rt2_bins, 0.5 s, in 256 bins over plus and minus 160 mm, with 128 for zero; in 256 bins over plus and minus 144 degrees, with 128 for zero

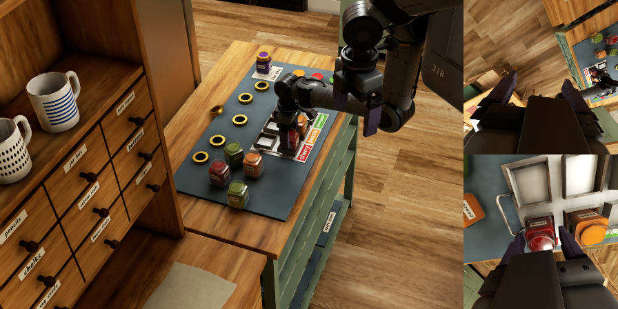R 175 -583 69, 0 0 -100, -76 -64 0, 70. L 316 -54 583, 0 0 -100, 0 -100 0, 94. Base. Camera 887 691 1333, -27 -69 -67, -90 43 -8

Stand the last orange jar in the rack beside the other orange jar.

0 152 133 182 128 128 128 64 128 128 128 128 128 128 0 128 128 128
